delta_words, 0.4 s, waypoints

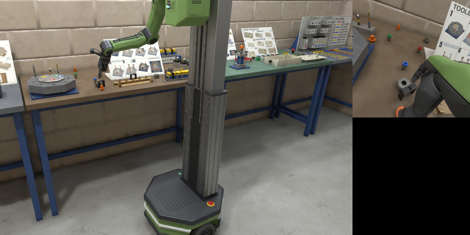R -473 512 1775, -22 97 -6, -19 2 98, 42, tips 15 7 124, 15 86 125, 6 43 74, -10 40 66. Base. Camera 1472, 1 41 91, 100 -3 0

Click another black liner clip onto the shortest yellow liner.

R left 8 down 6 away 31 tipaway 1 cw 29 tipleft 3 close 1t500501500i500500500m500500500r500500500 B500500500
